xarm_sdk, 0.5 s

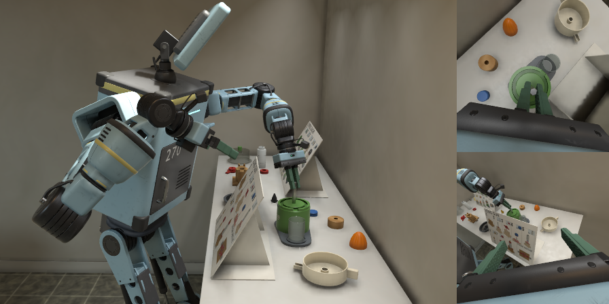R 346 -253 424, 43 71 -56, 86 -52 0, 110. L 429 238 176, 32 -26 -91, -61 -79 1, 11. Base. Camera 787 -1248 714, -37 89 -26, 92 39 1
right.set_servo_cartesian([345.8, -252.5, 423.7, 179.8, -55.8, 59.0])
right.set_gripper_position(850)
left.set_servo_cartesian([428.5, 237.6, 176.5, 179.5, -24.5, -37.6])
left.set_gripper_position(86)
base.move(0.0, 0.0, 0.0)

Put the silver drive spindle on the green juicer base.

left.set_servo_cartesian([428.6, 237.6, 163.0, 179.5, -24.5, -37.6])
left.set_gripper_position(0)
base.move(-0.1, 0.1, 0.0)
